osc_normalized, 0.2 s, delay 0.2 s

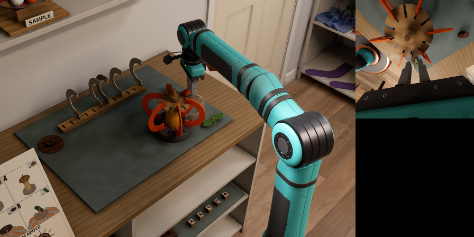R 642 -96 186, -1 -4 -100, 96 -28 0, 18. Base. Camera -365 741 1176, 60 -46 -65, -59 -81 3

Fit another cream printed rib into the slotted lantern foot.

[0.220, 0.109, -0.005, 0.017, 0.002, 0.384, 0.67, 0.000, 0.000, 0.000]
